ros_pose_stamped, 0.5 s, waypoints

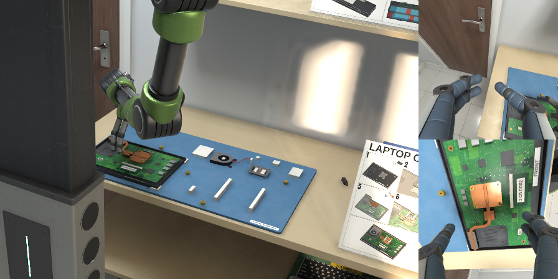R 469 134 931, 7 3 -100, -100 4 -6, 117, tips 0 -68 146, 12 66 147, -12 66 147. L 463 368 1152, 71 15 -68, 18 -98 -3, 22, tips 0 20 145, 12 -19 147, -12 -19 146. Base. Camera -997 -737 1854, 82 33 -47, 41 -91 7
right_pose: {position: {x: 0.4690, y: 0.1344, z: 0.9310}, orientation: {x: -0.692, y: 0.721, z: -0.013, w: 0.033}}
right_gripper: {position: 0.1171}
right_thumb: {thumb_x: 0.0000, thumb_y: -0.0682, thumb_z: 0.1462}
right_index: {index_x: 0.0115, index_y: 0.0660, index_z: 0.1471}
right_middle: {middle_x: -0.0115, middle_y: 0.0659, middle_z: 0.1474}
left_pose: {position: {x: 0.4631, y: 0.3684, z: 1.1524}, orientation: {x: -0.915, y: -0.078, z: -0.394, w: 0.048}}
left_gripper: {position: 0.0220}
left_thumb: {thumb_x: 0.0000, thumb_y: 0.0201, thumb_z: 0.1453}
left_index: {index_x: 0.0115, index_y: -0.0192, index_z: 0.1467}
left_middle: {middle_x: -0.0115, middle_y: -0.0190, middle_z: 0.1463}
base: {forward: 0.0000, left: 0.0000, turn_left: 0.000}

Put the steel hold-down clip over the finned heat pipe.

right_pose: {position: {x: 0.4907, y: 0.0650, z: 0.9485}, orientation: {x: -0.352, y: 0.906, z: 0.057, w: 0.229}}
right_gripper: {position: 0.0787}
right_thumb: {thumb_x: 0.0000, thumb_y: -0.0481, thumb_z: 0.1457}
right_index: {index_x: 0.0115, index_y: 0.0433, index_z: 0.1463}
right_middle: {middle_x: -0.0115, middle_y: 0.0452, middle_z: 0.1467}
left_pose: {position: {x: 0.4627, y: 0.3679, z: 1.1526}, orientation: {x: -0.915, y: -0.078, z: -0.394, w: 0.048}}
left_gripper: {position: 0.0222}
left_index: {index_x: 0.0115, index_y: -0.0191, index_z: 0.1468}
left_middle: {middle_x: -0.0115, middle_y: -0.0186, middle_z: 0.1462}
base: {forward: 0.0004, left: -0.0001, turn_left: 0.000}
